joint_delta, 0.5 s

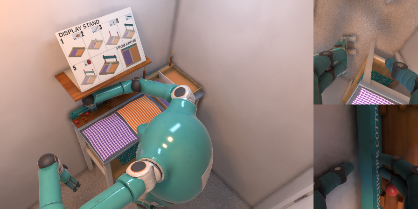R joints 75 29 -59 75 35 -99 -100, 610 -162 64, 37 -42 -83, -79 33 -52, 38, tips 0 -28 145, 12 27 147, -12 27 147. L joints 76 92 -68 117 -76 84 41, 362 343 148, -14 -6 -99, 99 -1 -14, 60, tips 0 39 146, 12 -38 146, -12 -38 146. Torso joints 471. Base. Camera -100 565 1270, 21 -60 -77, -90 -42 8

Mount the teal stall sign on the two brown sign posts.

R484486487466485537501499t500499500i500500500m500500500 L500500500500500500500501t500500500i500500500m500500500 B500500500
